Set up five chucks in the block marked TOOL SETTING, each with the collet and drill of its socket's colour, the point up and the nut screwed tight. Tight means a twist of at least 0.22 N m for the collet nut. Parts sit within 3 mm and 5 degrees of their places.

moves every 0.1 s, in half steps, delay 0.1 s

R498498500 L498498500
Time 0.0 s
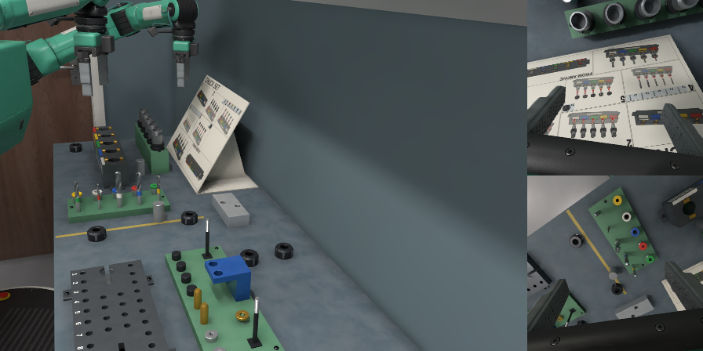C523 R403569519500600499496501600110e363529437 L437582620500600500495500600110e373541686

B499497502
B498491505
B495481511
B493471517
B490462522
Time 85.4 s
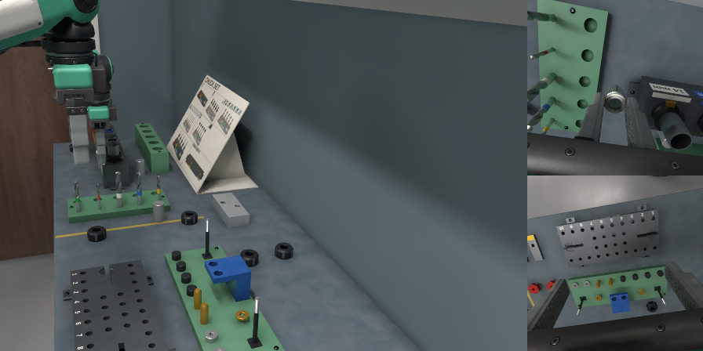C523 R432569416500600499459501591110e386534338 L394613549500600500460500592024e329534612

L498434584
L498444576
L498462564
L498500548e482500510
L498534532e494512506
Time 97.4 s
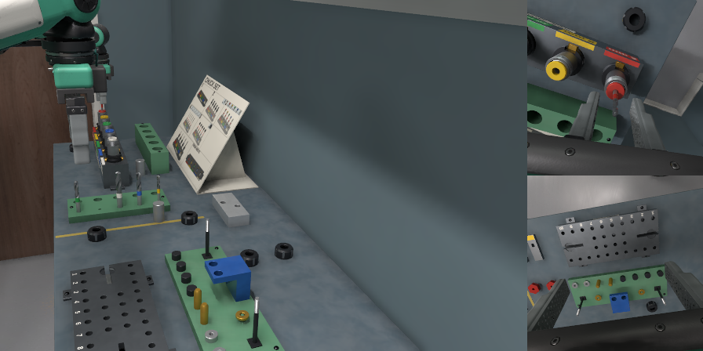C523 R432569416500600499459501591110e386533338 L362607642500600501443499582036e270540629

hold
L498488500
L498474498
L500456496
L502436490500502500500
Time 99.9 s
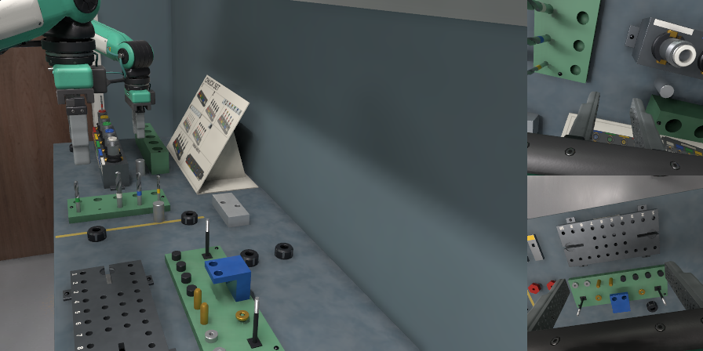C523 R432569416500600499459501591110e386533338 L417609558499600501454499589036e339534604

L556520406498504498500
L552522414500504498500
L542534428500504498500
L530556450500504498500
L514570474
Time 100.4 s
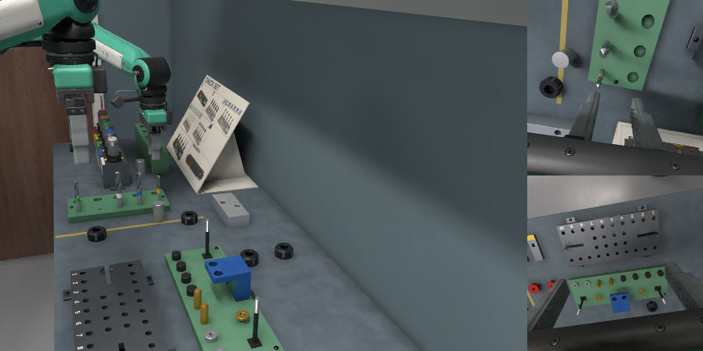C523 R432569415500600499459501591110e386533338 L434617533500600501458499591036e358542582

L504574492500504500500
L498560500
L498540500
L498520500
hold
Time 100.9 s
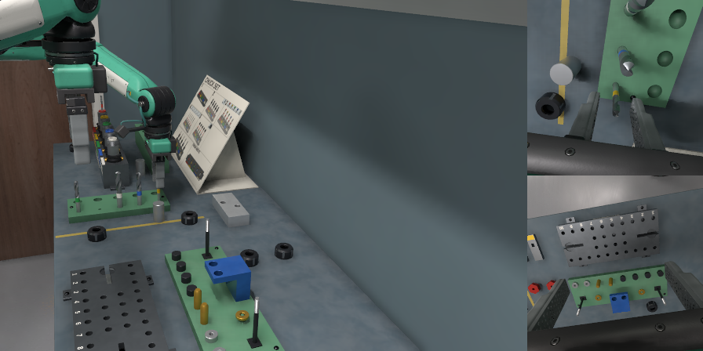C523 R432569416500600499459501591110e386533338 L435633531500600501460499592036e360550579

hold
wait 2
L496498502
L496498504
hold
hold
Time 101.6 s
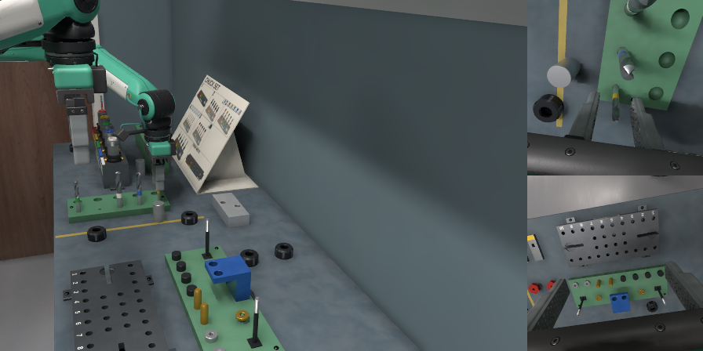C523 R432569415500600499459501591110e386533338 L435633531500600501460499592036e360550580

hold
L496498502500500498464
hold
hold
L498498500
hold
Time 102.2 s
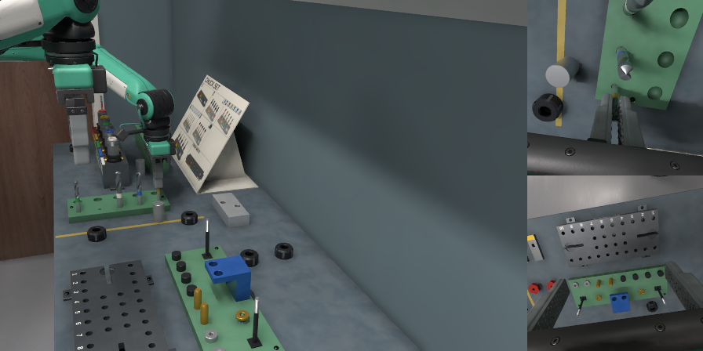C523 R432569415500600499459501591110e386533338 L435633531501600501460499592007e360550580

hold
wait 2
L498482502
L496464502
L492440508e494462508
L484426520
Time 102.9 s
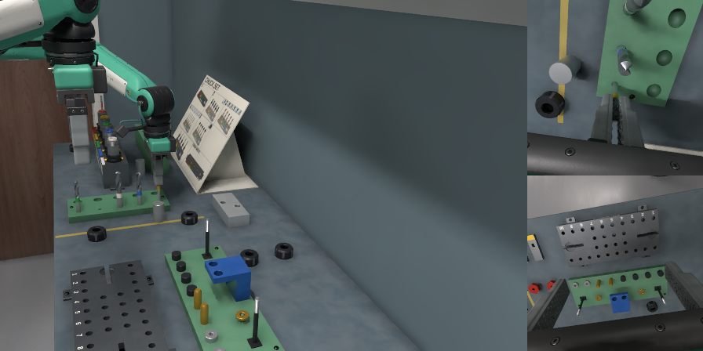C523 R432569415500600499459501591110e386533338 L435630531501600501460499592007e360549581

L470428540
L456444564
L444460580
L438464590
L436468590
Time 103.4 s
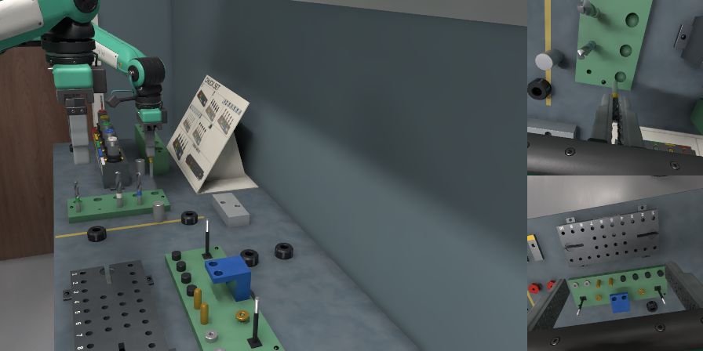C523 R432569416500600499459501591110e386534338 L425614546501600501460499592007e346537597

L438466590
L438468590e428480560
L436468590e424478556
L438468590
L438468590
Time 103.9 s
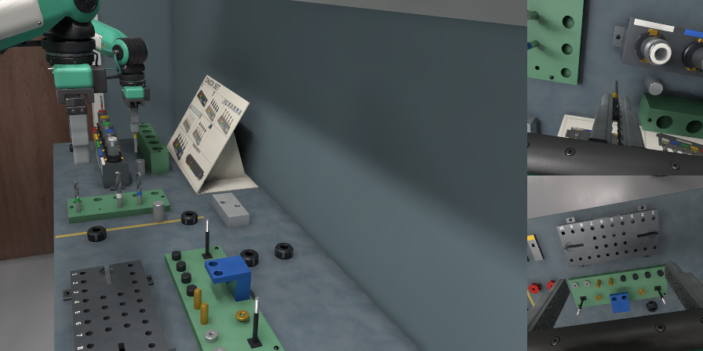C523 R432569415500600499459501591110e386533338 L410606567501600501460500592007e329532611

L438466590
L436468590
L436466592e418494534
L436468590e420492528
L438468588
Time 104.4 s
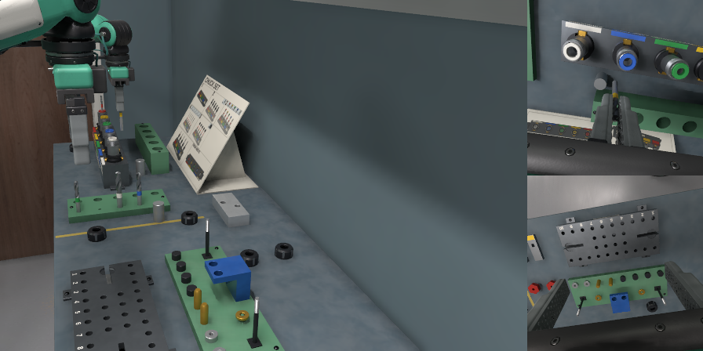C523 R432569416500600499459501591110e386533338 L393598591501600500460500592007e306531623

L438468590
L438466590
L438470588
L444480578
L454494566e452508506
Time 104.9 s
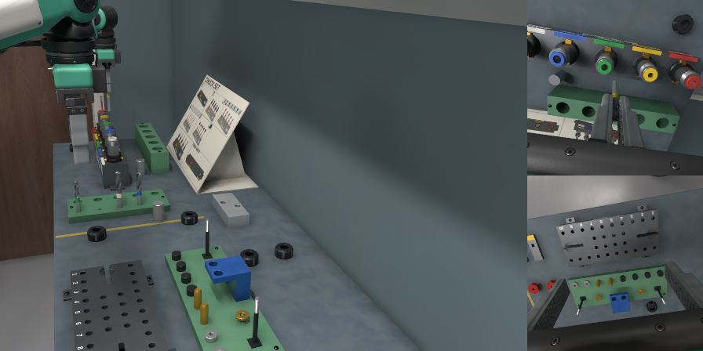C523 R432569416500600499459501591110e386533338 L375589616500600500460500592007e281533628

L470520544e470510504
L482540524e488510502
L492542510
L496526502
L498512498
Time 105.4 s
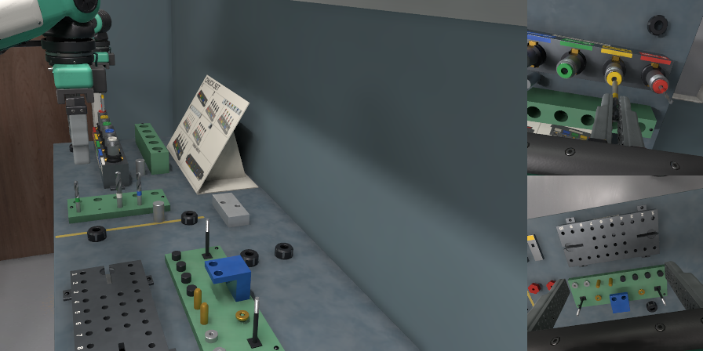C523 R432569416500600499459501591110e386533338 L369596625500600500460500592007e276535629

hold
hold
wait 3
L498498498
L498498496
hold
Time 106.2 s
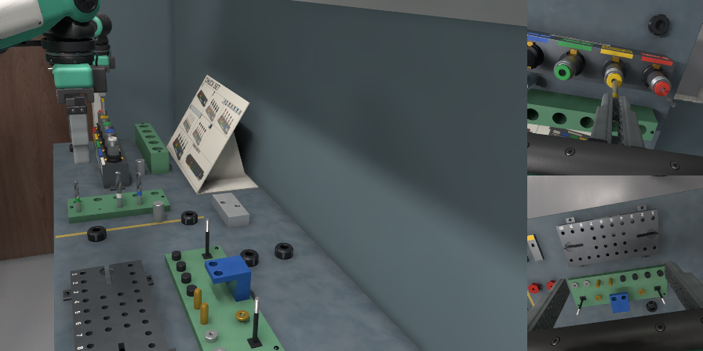C523 R432569416500600499459501591110e386533338 L369597624500600500460500592007e276536629

hold
hold
L500502500
L500506500
L500508500
L498510500
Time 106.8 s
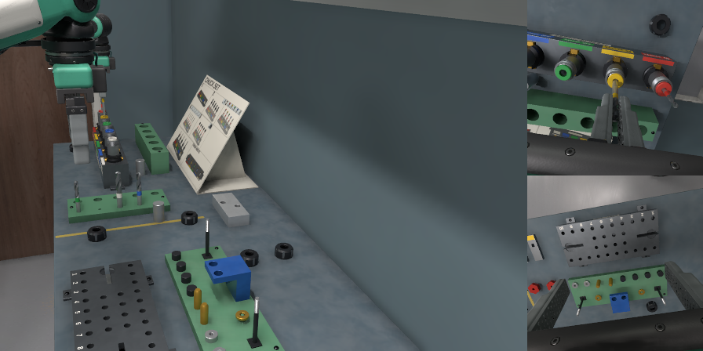C523 R432569416500600499459501591110e386533338 L370598624500600500460500592007e277536629

L498510500
L498510500
L498508498
L498508498
L498508500
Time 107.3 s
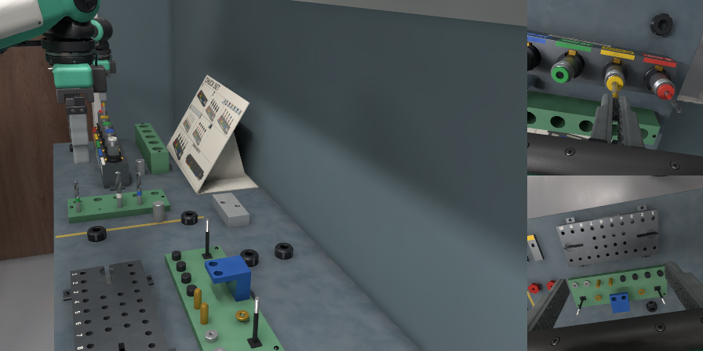C523 R432569416500600499459501591110e386533338 L370601624500600500460500592007e277537629

L498508500
L498508500
L498510498
L498510498
L498508498
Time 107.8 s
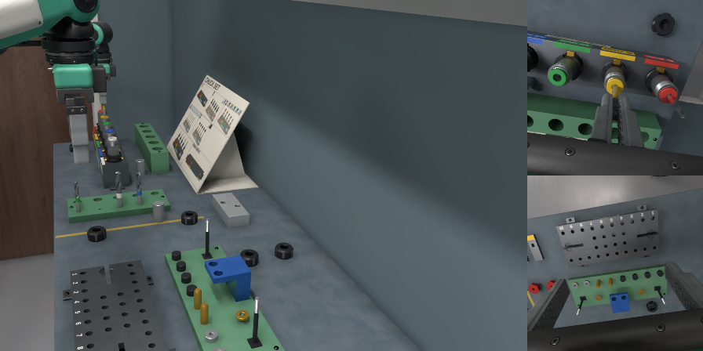C523 R432569416500600499459501591110e386533338 L370604624500600501460499592007e277538629

L498508500
L498508500
L498508500
L498508498
L500508498
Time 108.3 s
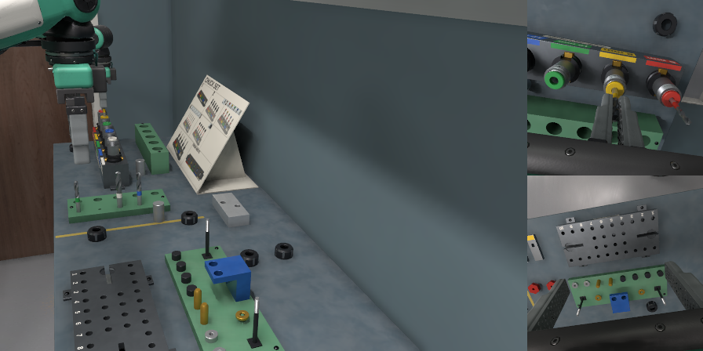C523 R432569416500600499459501591110e386533338 L370607624500600500460500592007e277539629

hold
L498502500
hold
hold
L498498500
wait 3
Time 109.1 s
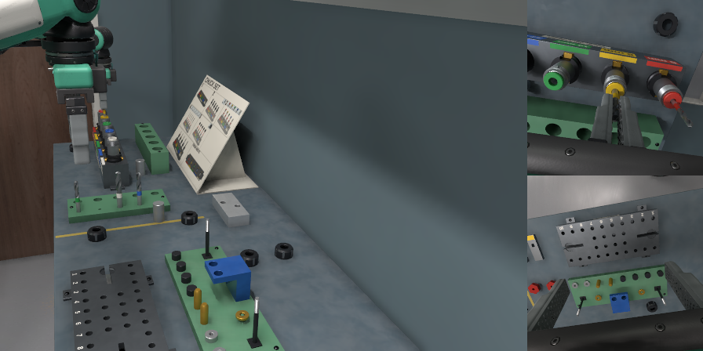C523 R432569416500600499459501591110e386533338 L370607624500600500460500592007e277539629

L498500500500500500529
hold
L498502498
L498500498
hold
L498496500
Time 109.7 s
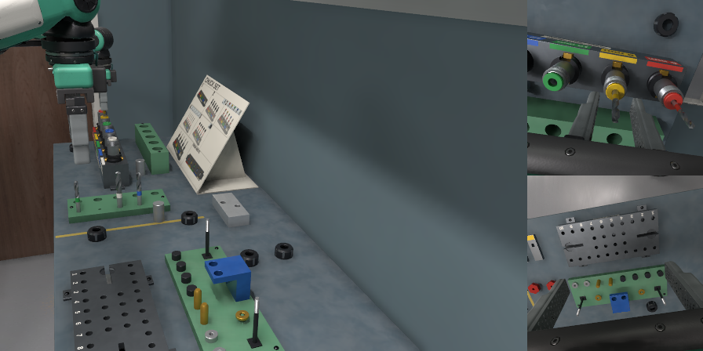C523 R432569416500600499459501591110e386533338 L370608624500600500460500592036e278539629

L498492500
L498482500
L498466498
L498442494
L500428486
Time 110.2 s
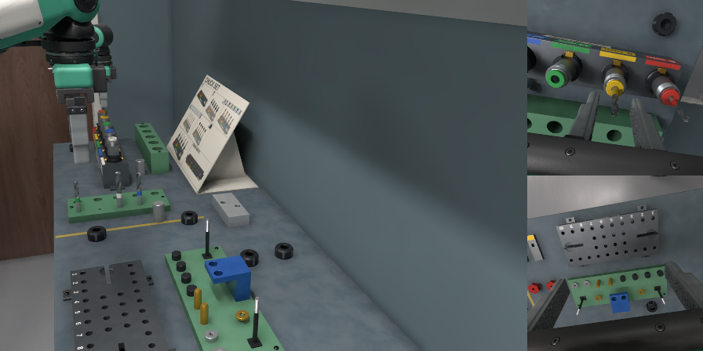C523 R432569416500600499459501591110e386533338 L370604624500600500460500592036e277538629

L502440464
L506466440
L510494414e530486496
L514512398e542486494
L516520390e552488492
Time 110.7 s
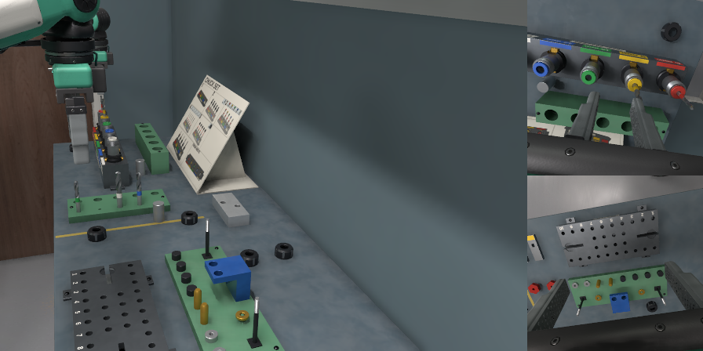C523 R432568416500600499459501591110e386533338 L372593609500600501460499592036e282533628

L516520388
L514520388
L514520388
L514520388e574492480
L514520390e576490476
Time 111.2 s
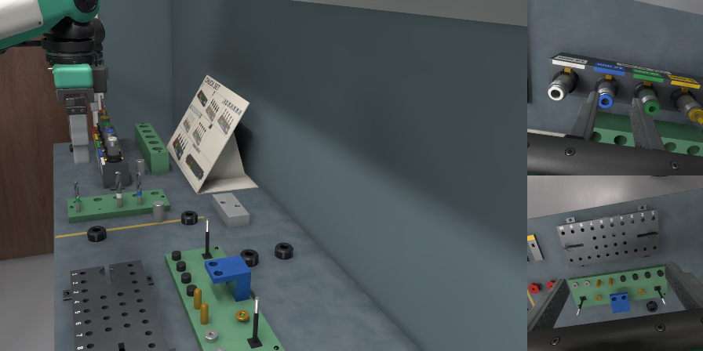C523 R432569416500600499459501591110e386533338 L377598583500600501460499592036e295532626

L514520390e582494470
L514520390e584496466
L514520390
L514520390
L514520390
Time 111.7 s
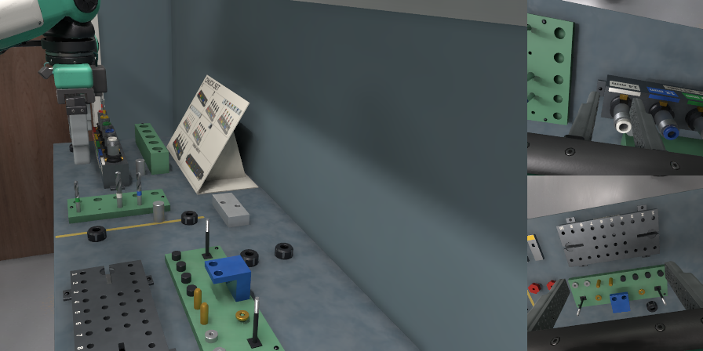C523 R432569416500600499459501591110e386533338 L383605551500600501460499592036e322530615

L514520390e590504438
L514520390e588504432
L512520392e582508430
L510524400e572514434
L510534418
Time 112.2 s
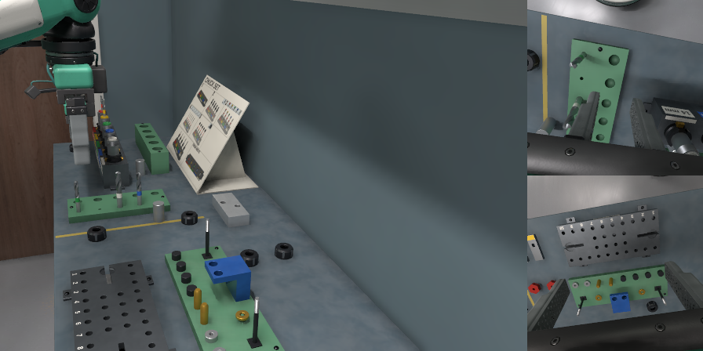C523 R432569415500600499459501591110e386533338 L387610524500600501460499592036e341531601

L506556444
L502574470
L498576490
L498568498
L498548502
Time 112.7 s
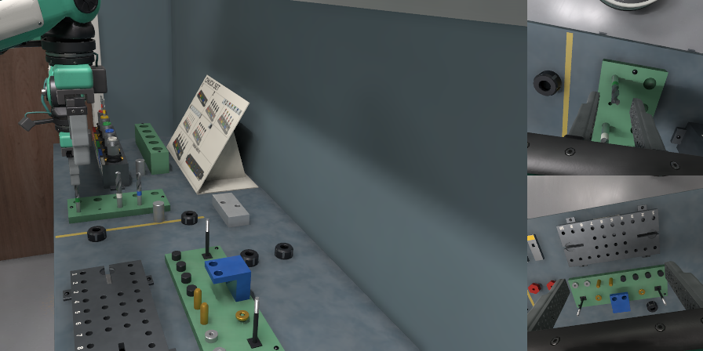C523 R432569416500600499459501591110e386533338 L389625511500600501460499592036e352541591

L498526502
L498510500
L498502500
hold
hold
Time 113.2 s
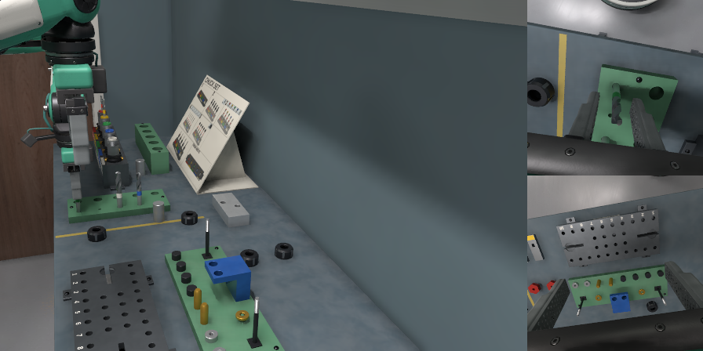C523 R432569415500600499459501591110e386533338 L389633511500600501460499592036e353545590

hold
hold
L496498502
L496498504
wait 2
L498498500500500500464
hold
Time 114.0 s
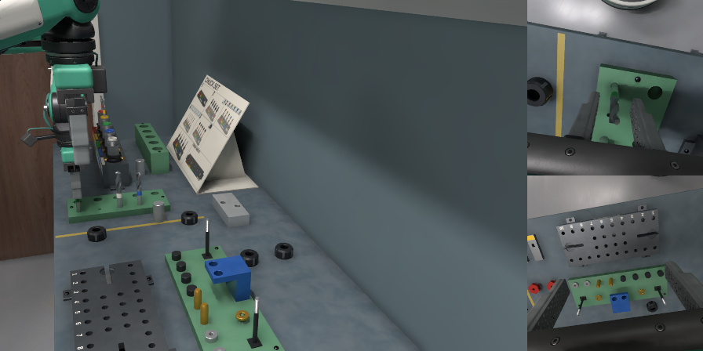C523 R432569416500600499459501591110e386533338 L389633511500600501460499592036e353545590

hold
hold
hold
hold
L496484502
L496468502
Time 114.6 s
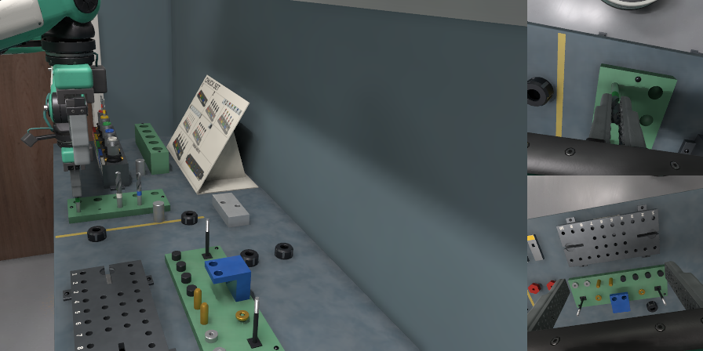C523 R432569416500600499459501591110e386533338 L389633511500600501460499592009e353545590

L496444508e490464510
L494428520e480452520
L492428544
L490440570
L488454590
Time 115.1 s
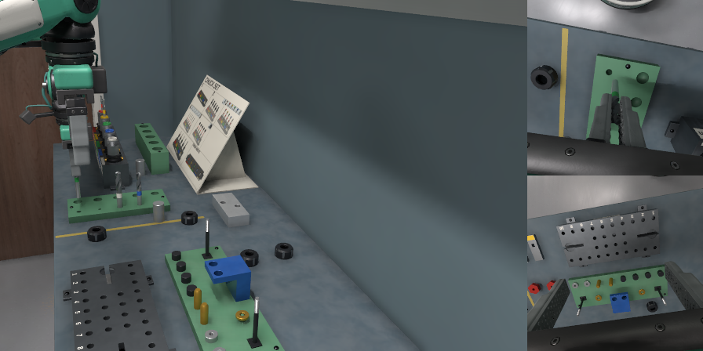C523 R432569415500600499459501591110e386534338 L389619516500600501460500592009e348536595

L488460600
L488464602e426482560
L488464602500500500500e422484558
L488462602e422488552
L486462602e422492546
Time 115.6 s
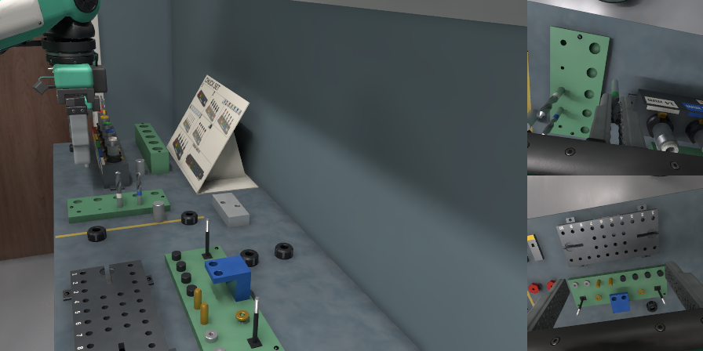C523 R432569416500600499459501591110e386533338 L385607544500600500460500592009e324531614

L486464604e424496540
L488464604e428498534
L488462602e432496528
L488462602e430494526
L486464602
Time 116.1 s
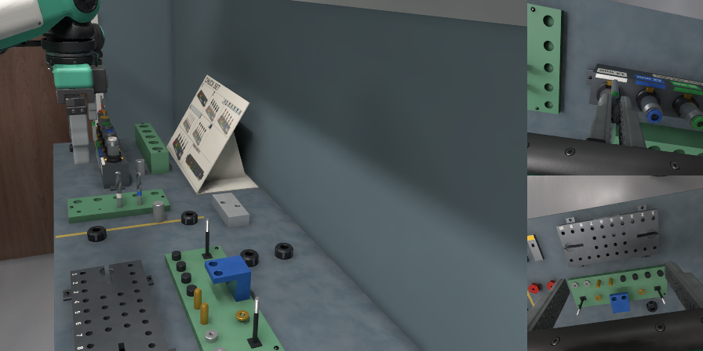C523 R432569416500600499459501591110e386533338 L382599568500600500460500592009e307529622

L488462602
L488464600
L488468596
L488480586e464502508
L490494570e478500504
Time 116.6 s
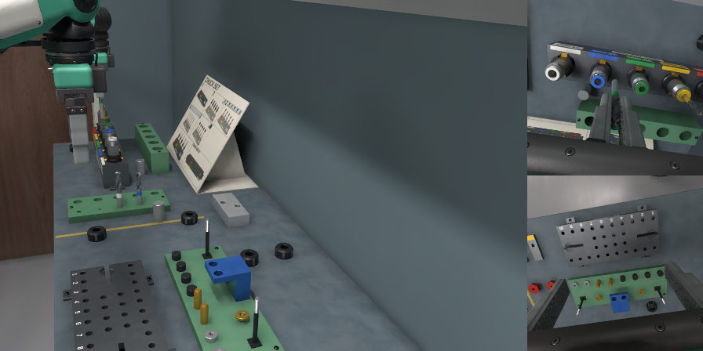C523 R432569416500600499459501591110e386533338 L379590595500600500460500592009e291530626

L494520546
L496540524
L498540510
L498526502
hold
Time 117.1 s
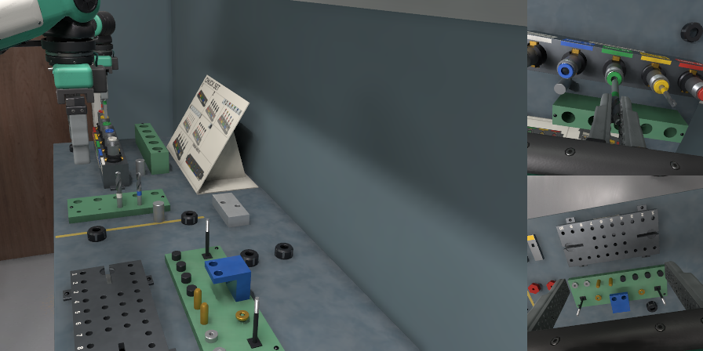C523 R432569416500600499459501591110e386533338 L378596606500600500460500592009e287533628

hold
hold
L498498500
hold
L500500498
hold
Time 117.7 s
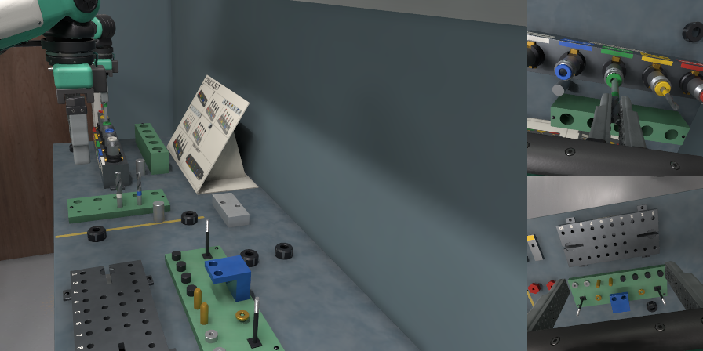C523 R432569416500600499459501591110e386533338 L378597606500600500460500592009e287534628

hold
hold
L498500500
L498504500
L498508498
L498508498
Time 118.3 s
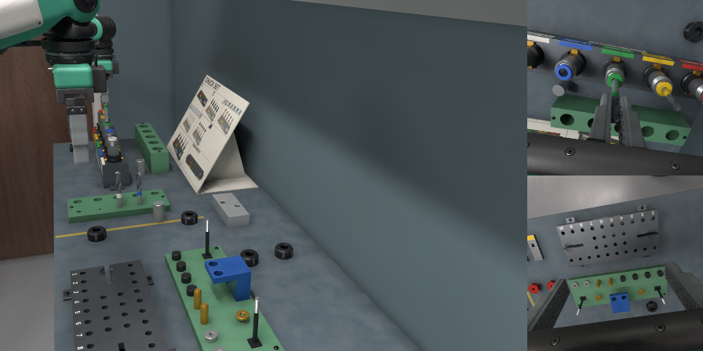C523 R432569416500600499459501591110e386533338 L378598606500600500460500592009e287534628

L498508500
L498508500
L498510500
L498510498
L498508498
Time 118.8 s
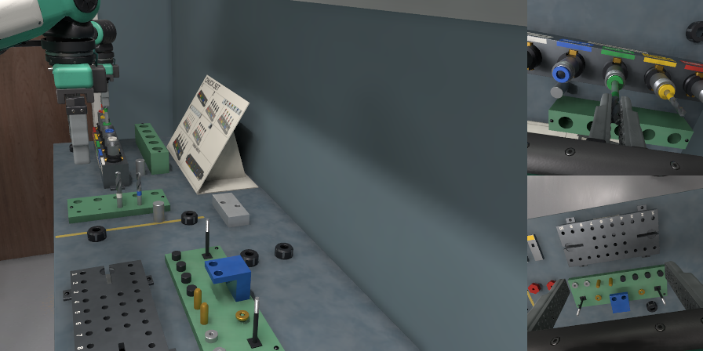C523 R432569416500600499459501591110e386533338 L378601606500600500460500592009e288535628

L498508500
L498508500
L498508500
L498508500
L496510500
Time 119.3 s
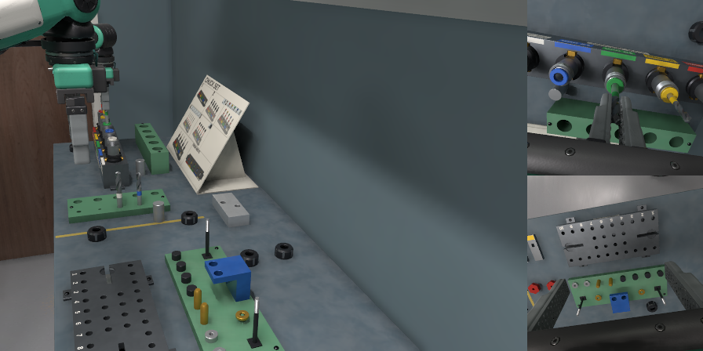C523 R432569416500600499459501591110e386533338 L378603606500600500460500592009e288536628

L498510500
L498508500
L498508498
L498508498
L498506500
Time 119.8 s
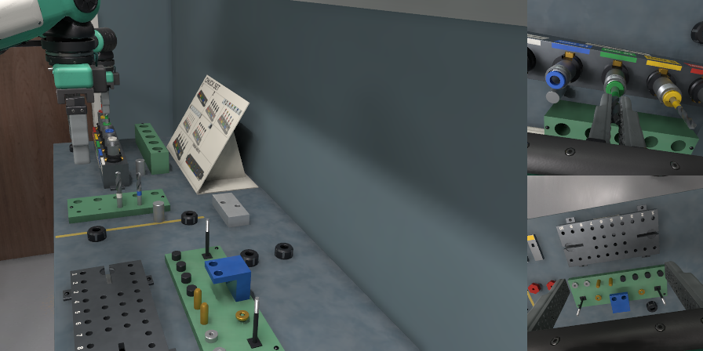C523 R432569416500600499459501591110e386533338 L378607606500600500460500592009e288537628

L498502500
hold
hold
L498500500500500500527
hold
hold
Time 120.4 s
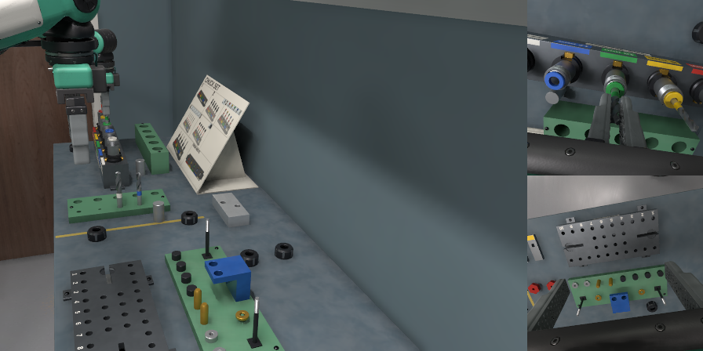C523 R432569416500600499459501591110e386533338 L378607606500600500460500592032e289537628

hold
hold
L496496500
L496488500
L498478500
L498458498e500484498
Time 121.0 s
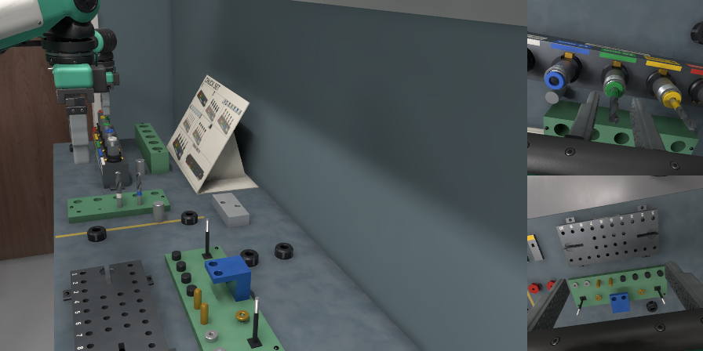C523 R432569416500600499459501591110e386533338 L378605606500600500460500592036e288537628

L498434498e500472496
L502426488
L512440472
L524466452
L538496432
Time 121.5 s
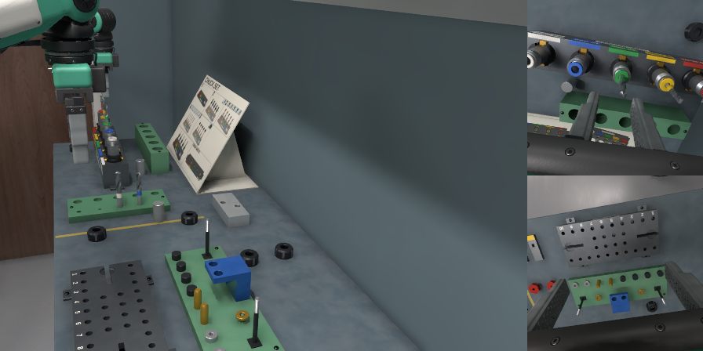C523 R432568416500600499459501591110e386533338 L381590600500600500460500592036e291531626

L546516416
L548524408e582494474
L548524406e586494468
L546524406e582496466
L546524408e586502460
